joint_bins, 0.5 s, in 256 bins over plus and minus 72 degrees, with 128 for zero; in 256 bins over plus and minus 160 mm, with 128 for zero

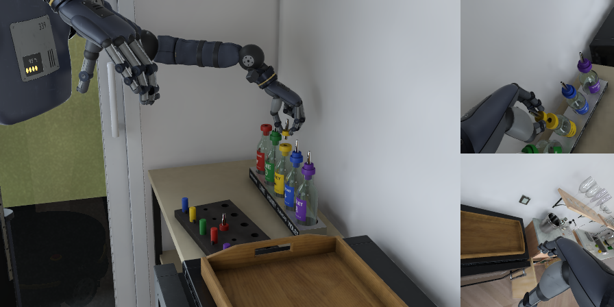R joints -7 133 23 126 101 -51 57, 456 -255 565, 0 0 -100, 100 0 0, 96, tips 15 -12 123, 21 106 124, 4 106 125, -13 107 122, -28 104 102. L joints -6 63 7 86 61 -51 5, 486 578 237, 0 0 -100, -98 -18 0, 14, tips 15 -32 124, 24 -61 126, 5 -61 125, -10 -43 56, -22 -42 51. Torso joints 898. Base. Camera 939 -1048 819, -33 87 -36, 93 36 0

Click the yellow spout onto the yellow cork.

128 128 128 128 128 128 128 255 128 128 128 128 128 128 128 128 128 128 128 128 128 128 128 127 125 128 126 127 133 126 1 128 128 128 128 128 128 128 129 128 128 128 128 128 128 128 128 128 128 128
